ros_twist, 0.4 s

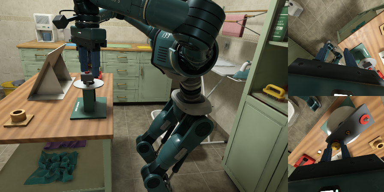R 478 -91 231, -1 1 -100, 48 88 0, 27. L 422 318 315, 1 0 -100, 62 -79 1, 52. Base. Camera 353 859 469, -17 -90 -40, -99 16 6

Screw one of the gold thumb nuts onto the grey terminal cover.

right_twist: {linear: {x: -0.003, y: 0.000, z: 0.000}, angular: {x: -0.01, y: -0.01, z: -2.24}}
right_gripper: {position: 0.022}
left_twist: {linear: {x: 0.000, y: 0.000, z: 0.000}, angular: {x: 0.00, y: 0.00, z: 0.00}}
left_gripper: {position: 0.052}
cmd_vel: {linear: {x: 0.000, y: 0.000}, angular: {z: 0.000}}
